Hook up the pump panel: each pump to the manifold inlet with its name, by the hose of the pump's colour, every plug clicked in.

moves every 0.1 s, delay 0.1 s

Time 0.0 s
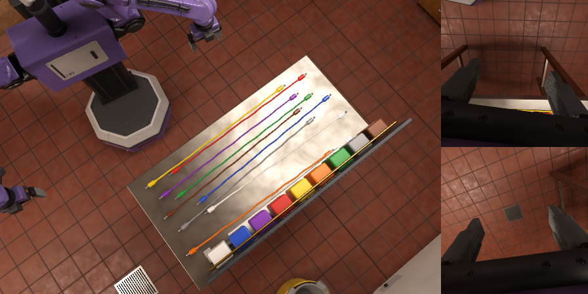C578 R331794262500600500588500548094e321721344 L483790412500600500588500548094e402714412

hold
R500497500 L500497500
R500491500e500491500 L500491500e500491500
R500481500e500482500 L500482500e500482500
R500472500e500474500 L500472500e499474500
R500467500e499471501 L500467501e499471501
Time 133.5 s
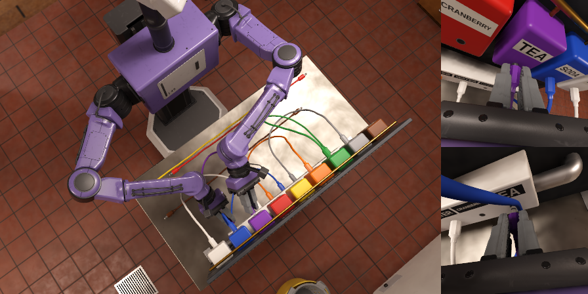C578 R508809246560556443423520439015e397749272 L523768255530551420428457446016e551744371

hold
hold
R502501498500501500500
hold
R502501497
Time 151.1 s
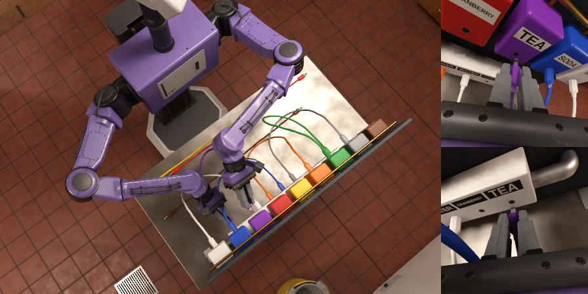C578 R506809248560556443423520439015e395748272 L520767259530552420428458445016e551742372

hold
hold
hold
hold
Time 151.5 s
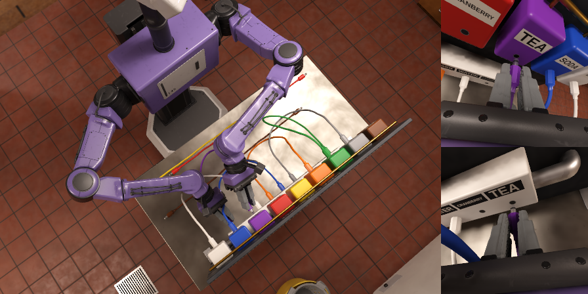C578 R507809247560556443423520439015e396749272 L521768258530551420428458446016e551743372

hold
R503500496500501500500 L503500497
R506500493499502500500 L506500493500499501500
R509500489 L508500489
R510500488499502500500 L509500488501498501500
R508500491 L507500491
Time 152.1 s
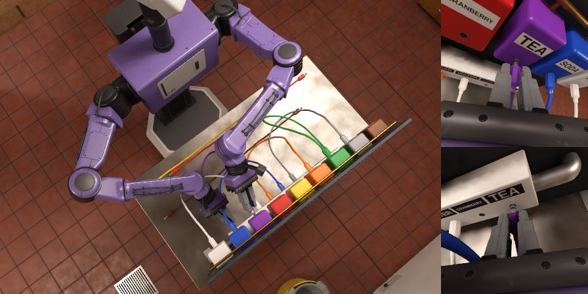C578 R508809246559556442422520440015e398749272 L522768256530552420428457445016e551743371

hold
hold
hold
hold
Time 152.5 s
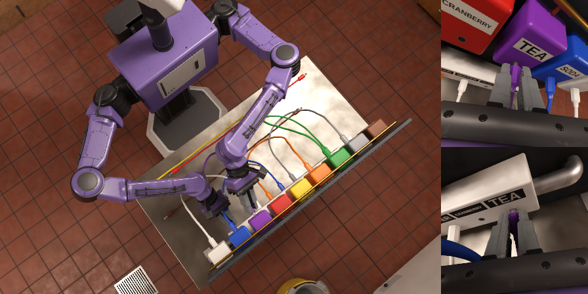C578 R509809244558556441422519441015e400748272 L523768255531553421429458444016e549744370

hold
R507501491499500499500 L508502491
R511503485 L513503486498499499500
R514504481 L516504482
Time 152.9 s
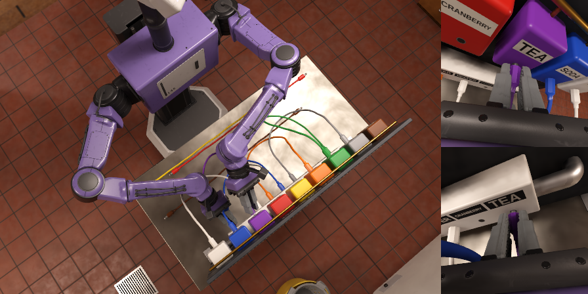C578 R510809244558556441422519441015e400748272 L523768255531553421429458444016e549744370

R515504479498500499500 L518505480
R514505479 L518505481
L517505482
hold
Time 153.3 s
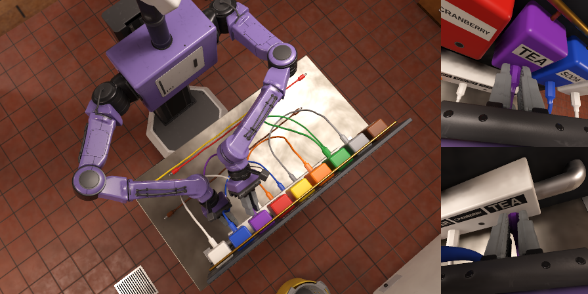C578 R511809243559556441422519441015e402749271 L524768254531553421429458444016e548745369

hold
R512505482
hold
R511504484 L514505486
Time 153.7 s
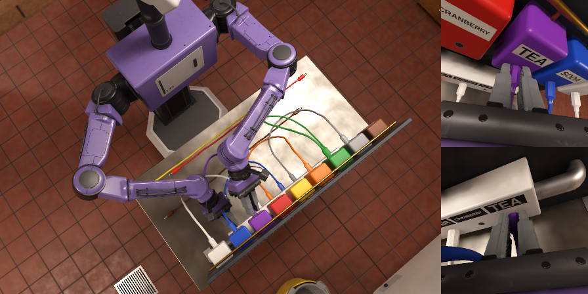C578 R511809243559556441422519440015e402749271 L524768254531553421429458444016e549745369

R504502493499501499500 L506503494
R498500502 L499501503499500500500
R496500505500501499500 L497500505
hold
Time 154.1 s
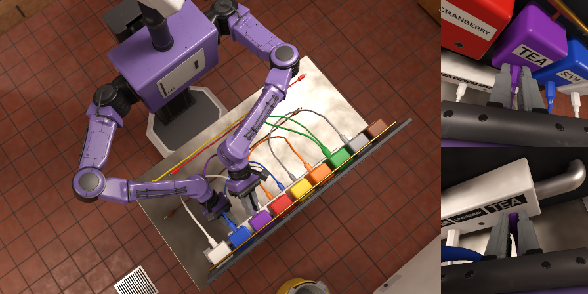C578 R511809243559556441422519440015e401749271 L524768254531552421429457444016e549744370

hold
hold
R497500504 L498500504
hold
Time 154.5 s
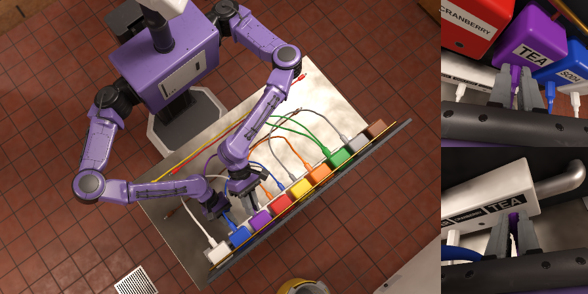C578 R511809243559555441422520441015e400749271 L524768254531552420429457445016e550744370

R499498502500500500500 L499498502500500500500 B500500500
hold
hold
hold
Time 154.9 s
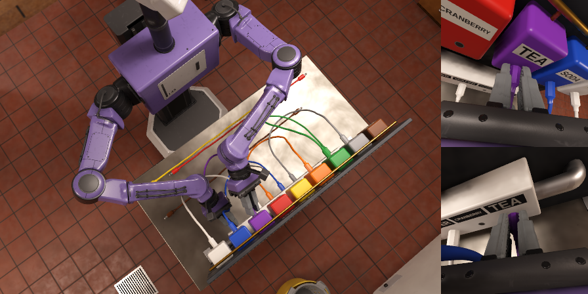C578 R511809243559555441422520441015e400749271 L524768254531552420429457445016e550744370

R499499501 L499499502
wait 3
R499499501500500500511 L499499501500500500511
hold
hold
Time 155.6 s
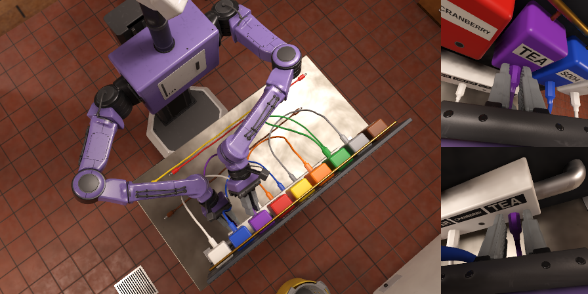C578 R510809243559555441422520441026e400749271 L524768254531552420429457444017e550744370

hold
R501500500
R498497503 L499497505
R493493509 L496491512501500500500
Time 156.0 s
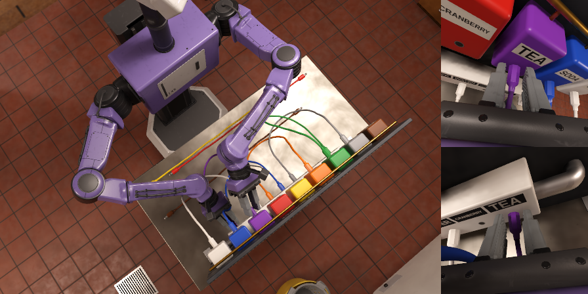C578 R510809243559555441422520441026e399749271 L524768254531552420429457444027e550744370

R487482513 L495482524
R482469515 L497474535
R479456513 L504472547500499500500
R476446511 L513474556
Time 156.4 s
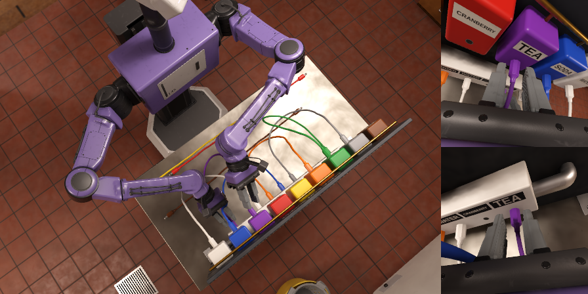C578 R506804246559555441422520440026e396747272 L523763261531552421429457444027e552741373

R475440509 L520481559501496500500
R474437507 L525489556503492500500
R474437506 L527497550505486500500
R473437505 L528503544506482499500
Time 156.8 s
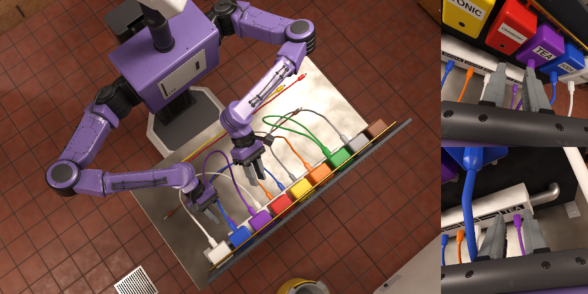C578 R500788249559555441422520441026e385743276 L528757276533552422431458442027e560735386

R473440505500501501500 L528507541507479499500
R473444505500503501500 L528508540507478499500
R474456504500508502500 L529509540507478499500
R475472502500515502500 L529509540507478499500
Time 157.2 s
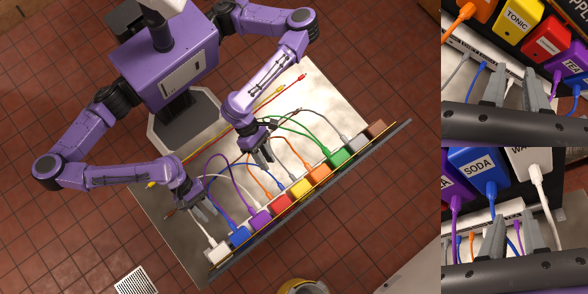C578 R491769250558555440421520441026e375741281 L536758290548557433443462427027e561730393

R476487500501520503500 L529509540508478499500
R477496498501524503500 L528509540508477499500
R477501498501526504500 L528508540508477499500
R476502498500527504500 L528508541507477499500
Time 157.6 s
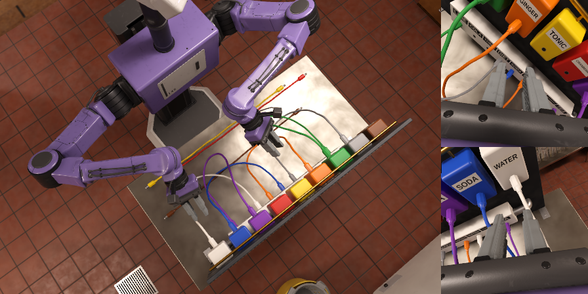C578 R484763250546557432412518456026e375737283 L544761302562561450461469413027e560726397

R476503499500527504500 L528508541507477499500
R475502499500527504500 L527508541507477499500
R475503500501527504500 L526508541507477499500
R475503500501527504500 L526508541507477499500
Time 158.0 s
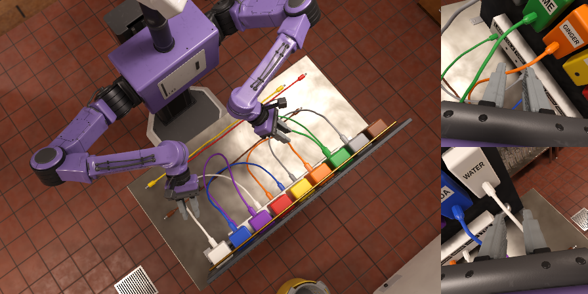C578 R475764250520559422402514486026e380730284 L554764316573563473485476404027e559722401

R475503500501527504500 L525508541507478499500
R476503501500526504500 L525508541507478500500
R476502502500526504500 L525507541507478500500
R476502502500526504500 L524507541507478499500
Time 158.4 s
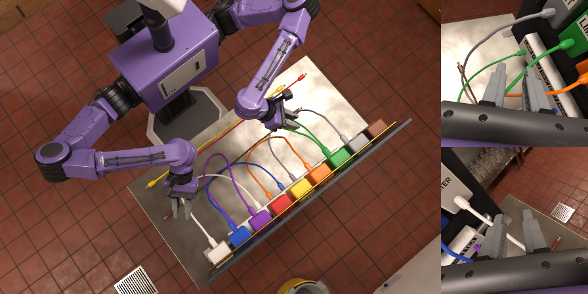C578 R469765250498560420401510511026e387723286 L561766327577563493505482402027e557719404

R476503502501527504500 L524507540507478499500
R476503502501527504500 L523507540507478499500
R476503503501527504500 L523507540507478499500
R476502504501526504500 L523506540507478499500
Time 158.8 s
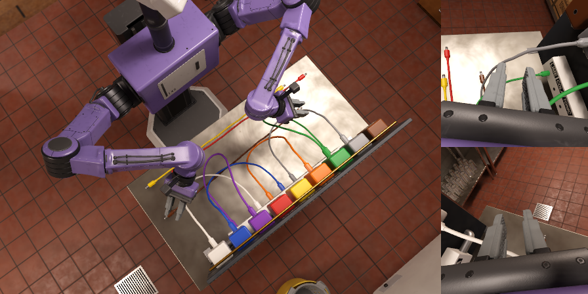C578 R460766250470560426409506541026e394717288 L569769341576563518531490405027e557717407

R476502504500526504500 L523506540507478499500
R477502505500526504500 L522506540507478499500
R479508505500524504500 L520512537507480499500
R483517504501521503500 L517521532506482499500e502502500
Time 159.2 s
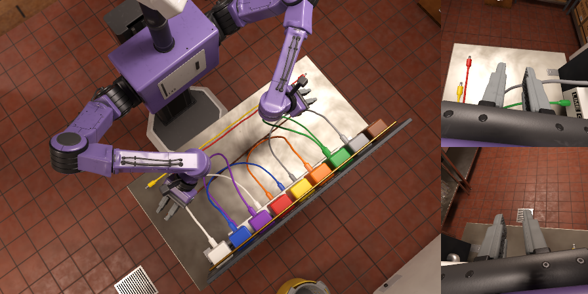C578 R453767252448558437424502565026e400713290 L576771353570560540552496415027e556715410

R489534504501515502500 L512537523504487499500e507510494
R495551503 L507553513
R499565503500504501500 L503565506
R502573503 L501572502
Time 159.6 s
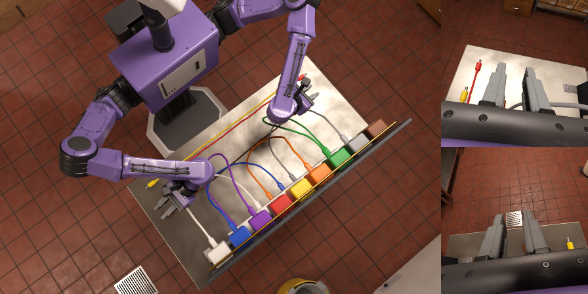C578 R450775253438557446435500576026e405715288 L580780360564557551563499422027e558717409

R503575504 L500575501
R504576504 L500577501500500501500
R503576504 L498575499
R503576504 L495572497
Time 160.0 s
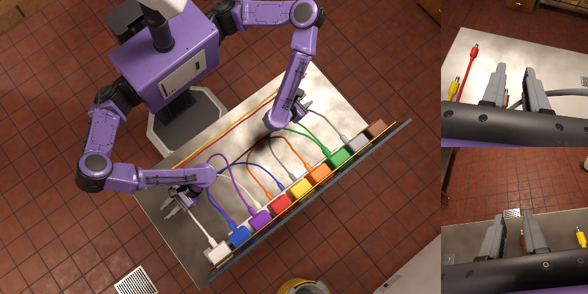C578 R451800254437556447436500577026e411727279 L580805361564557552564500423027e564730403

R503569504 L492559495
R503558503 L491543495
R501540502 L493525496
R500523502
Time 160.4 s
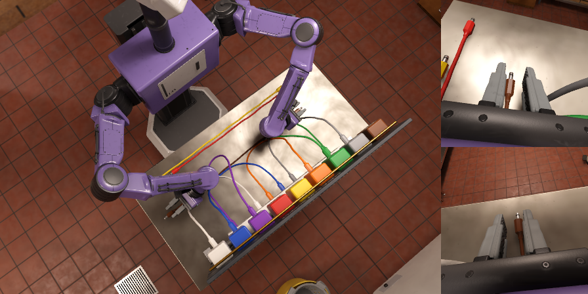C578 R452821254437557447436500577026e418741274 L578823359563557552564500423027e567743396

L498504499
hold
hold
hold
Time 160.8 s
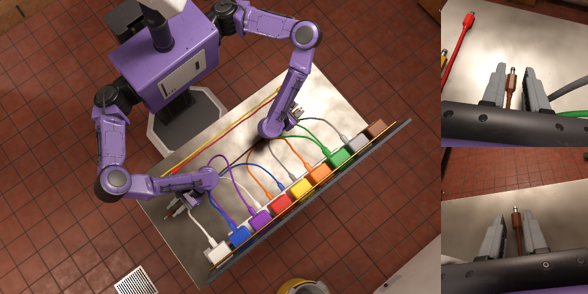C578 R452825255437557447436500577026e419745273 L578825359563557552564500423027e567745394

hold
R495505496 L500506500
R490511492 L500511501
R489516491 L500516501
R491517493 L500516500
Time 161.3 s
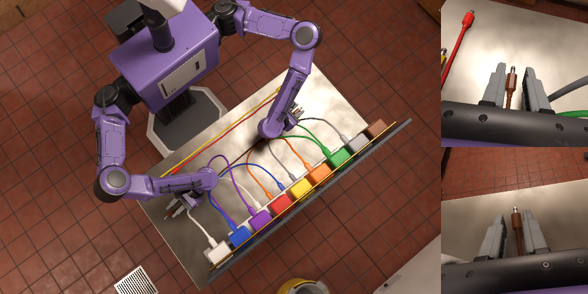C578 R451825254437557447436500576026e418745272 L578826359563557552564500423027e568746394

R495515496 L500515500
R498512499 L500512500
R499508500 L500508500
R500504500
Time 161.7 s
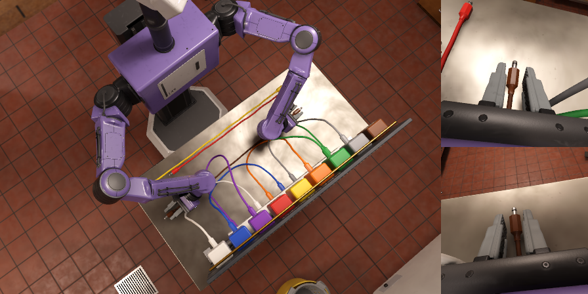C578 R448830252437557447436500577026e417748271 L578830359563557552564500423027e568750393

L500502500
hold
R500500500500500500474 L500501500500500500474
L500500500
